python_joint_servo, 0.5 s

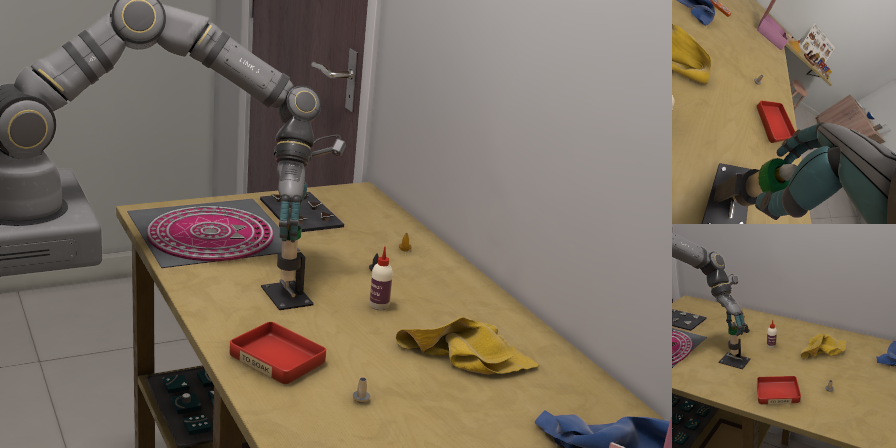R joints -11 47 -31 82 -14 68 114, 487 -182 934, 1 0 -100, -52 -85 0, 46, tips 13 10 104, 20 68 105, 5 68 105. Torso joints 578. Base. Camera -109 -1623 1618, 39 83 -39, 91 -40 7
arm.servo_j([-0.194, 0.817, -0.543, 1.427, -0.243, 1.188, 1.996])
arm.gripper.move(0.046)
arm.move_thumb(0.013, 0.010, 0.104)
arm.move_index(0.020, 0.068, 0.105)
arm.move_middle(0.005, 0.068, 0.105)
torso.move(0.578)
base.move(0.000, 0.000, 0.000)

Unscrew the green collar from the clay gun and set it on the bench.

arm.servo_j([-0.081, 0.998, -0.550, 1.107, -0.035, 1.544, 2.248])
arm.gripper.move(0.045)
arm.move_thumb(0.012, 0.009, 0.104)
